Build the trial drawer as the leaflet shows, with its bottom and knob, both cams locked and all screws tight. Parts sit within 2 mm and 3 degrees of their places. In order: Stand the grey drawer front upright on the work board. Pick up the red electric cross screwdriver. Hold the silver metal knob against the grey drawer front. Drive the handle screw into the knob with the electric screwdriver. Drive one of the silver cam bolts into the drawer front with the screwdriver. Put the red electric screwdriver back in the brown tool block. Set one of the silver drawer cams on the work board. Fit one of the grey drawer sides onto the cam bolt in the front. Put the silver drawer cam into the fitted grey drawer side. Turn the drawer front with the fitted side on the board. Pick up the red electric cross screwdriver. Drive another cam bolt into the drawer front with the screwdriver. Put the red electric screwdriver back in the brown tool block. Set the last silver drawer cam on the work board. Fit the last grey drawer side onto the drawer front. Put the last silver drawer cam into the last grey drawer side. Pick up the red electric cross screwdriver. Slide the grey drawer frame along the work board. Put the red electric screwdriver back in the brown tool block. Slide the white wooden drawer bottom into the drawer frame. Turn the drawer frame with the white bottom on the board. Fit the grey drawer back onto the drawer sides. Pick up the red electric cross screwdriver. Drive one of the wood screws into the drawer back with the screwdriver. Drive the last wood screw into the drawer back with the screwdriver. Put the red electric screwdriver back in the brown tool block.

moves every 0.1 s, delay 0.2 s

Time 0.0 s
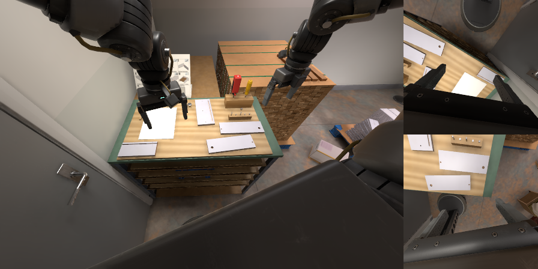C552 R579588360500600500593500536110e617498315 L474585328500600500407500464110e441484279 E479552

hold
B500500496
B500500486
B500500471
R502500499 B500500456
B500500444
R504500499 L504499500 B500500434
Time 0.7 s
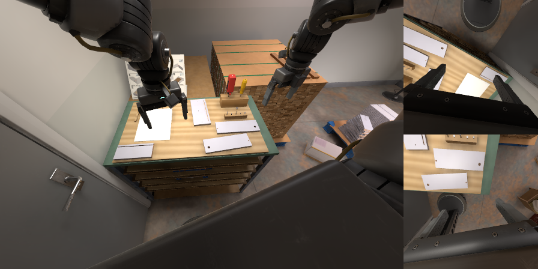C552 R579588360500600500593500536110e618498314 L474585328500600500407500464110e442484279 E479552

B500500427
B500500422
B500500422
B500500425
R500500499 B500500431
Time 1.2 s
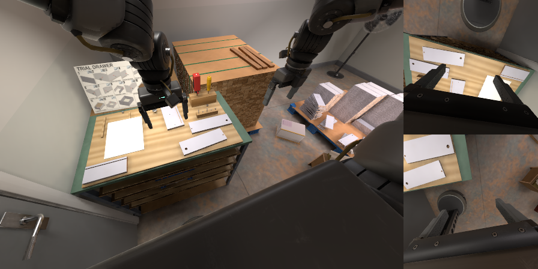C552 R579588360500600500593500536110e617498314 L475585329500600500407500464110e441484279 E479552

B500500437
B500500449
R498499500 B500500462
R497499500 L498500499 B500500478
B502500491
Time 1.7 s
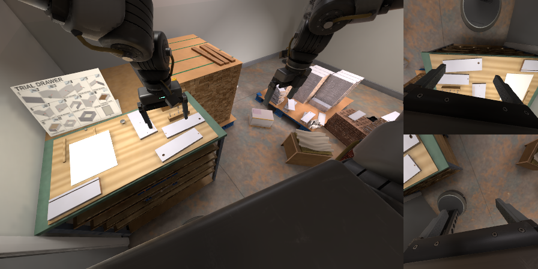C552 R579588360500600500593500536110e617498314 L475585329500600500407500464110e441484279 E479552

R496499501 L496501500 B511500499
B525500501
L497502503 B541500501
B552500501
B558500501
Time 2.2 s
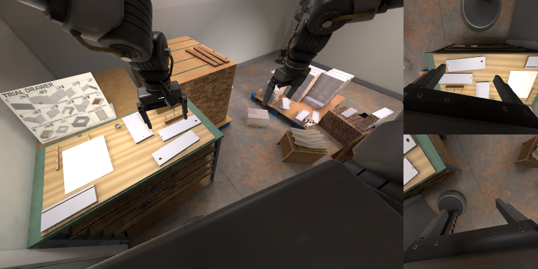C552 R579587361500600501593500536110e616498317 L474585329500600501407500464110e440484281 E479552

R499502503 B558500501
B551500501
B541500501
B526500500
B511500502
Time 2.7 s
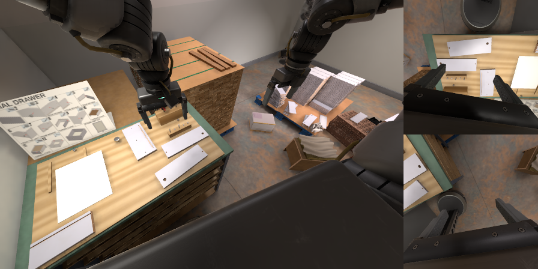C552 R579588360500600499593500536110e617498313 L474586328500600499407500464110e441484277 E479552

B502500513
B499500532
B500500550
R495500502 L495501501 B501500560
R494500504 B501500561
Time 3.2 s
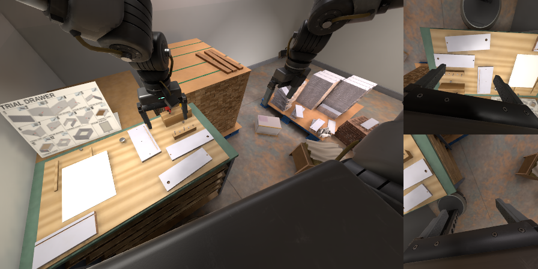C552 R579588361499600500593500536110e615498316 L474585329499600500407499464110e439484280 E479552

B501500554
B501500539
B500500518
R504500497 L504498498
R504501498 L504499500
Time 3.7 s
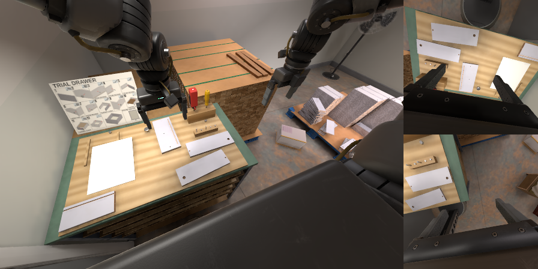C552 R579587360500600500593500536110e617498315 L474585328500600500407500464110e442484279 E479552

hold
hold
R498499501
hold
hold
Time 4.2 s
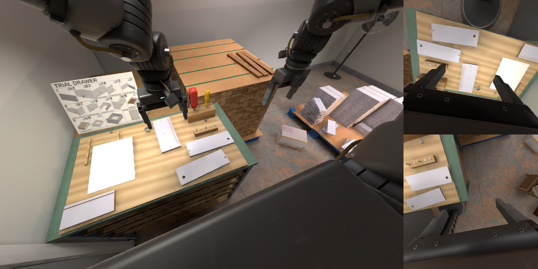C552 R579588360500600500593500536110e617498314 L474585328500600500407500464110e441484278 E479552

hold
hold
hold
hold
E507500
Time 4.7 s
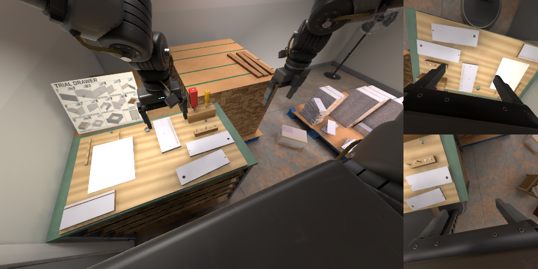C552 R579588360500600500593500536110e617498314 L474585328500600500407500464110e441484279 E479552

E528500
E556499
E577499
E578499
E556500
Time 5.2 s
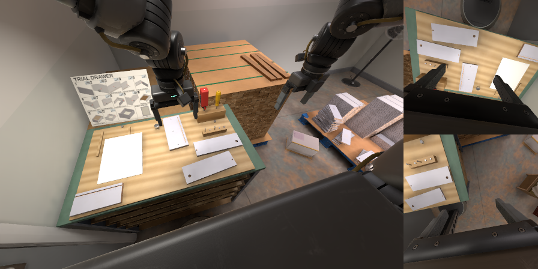C552 R600588345500600500598500519110e629498294 L491585332500600500402500481110e450484289 E489552

hold
hold
hold
hold
hold
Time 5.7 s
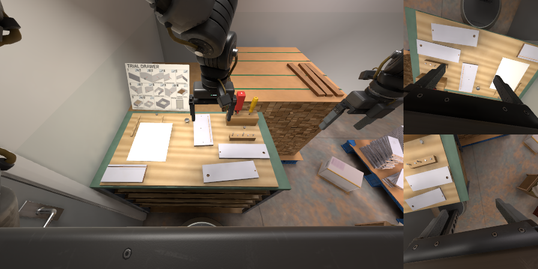C552 R620588324500600500600500500110e639498268 L511585332500600500400500500110e462484298 E500552

hold
L491503503500489500500
L483505505500478500500
L474508508500467500500
L470510510500462500500
L467511511500458500500e467513520
